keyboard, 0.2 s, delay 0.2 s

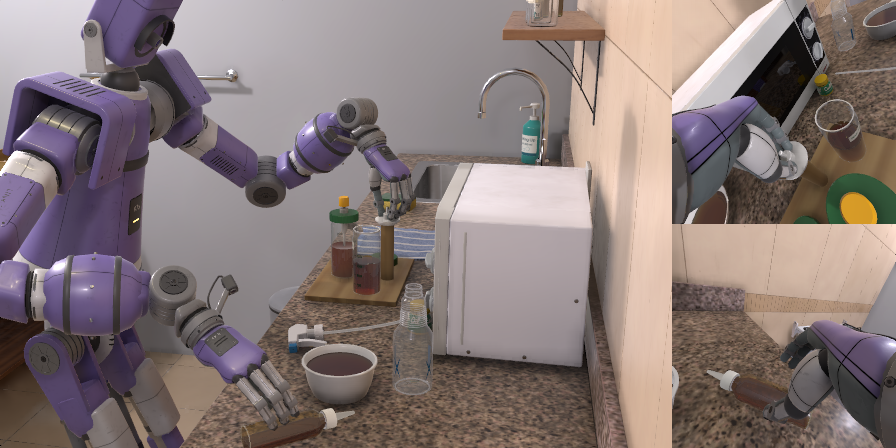R -90 585 1061, 49 87 -3, 46 -28 -84, 62, tips 15 6 124, 22 85 125, 5 83 125, -13 82 122. L 102 485 1702, 0 100 0, -68 0 74, 16, tips 15 -31 125, 21 -61 126, 4 -62 125, -12 -60 122. Base. Camera 646, 0 29 96, 100 1 0

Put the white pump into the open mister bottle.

R> d8 r6 w45 i4 q2 l3 z25 thumb 0 1 0 L> x16 thumb 0 4 -1 middle 0 3 -1 ring 0 3 0
